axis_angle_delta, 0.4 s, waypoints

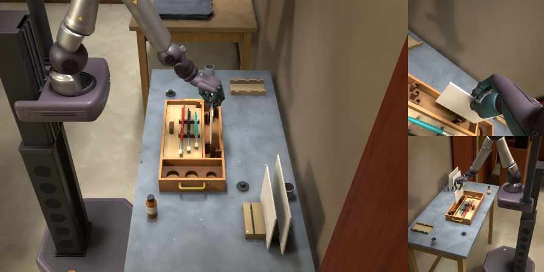R 515 2 203, 13 -6 -99, 99 -4 13, 1, tips 15 39 124, 23 55 125, 6 55 124, -10 43 55, -22 42 51. Base. Camera 446 -1165 1108, 3 74 -67, 100 -2 2

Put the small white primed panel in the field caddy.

position: -1.4 4.3 -1.3; rotation: -0.45 0.89 0.00 1.2; gripper: 0.0; thumb: 0.1 1.1 -0.4; index: -0.1 -0.5 -0.1; middle: -0.1 -0.5 -0.1; ring: 0.0 0.0 0.0; little: 0.0 0.0 0.0
base: 0.0 0.0 0.0
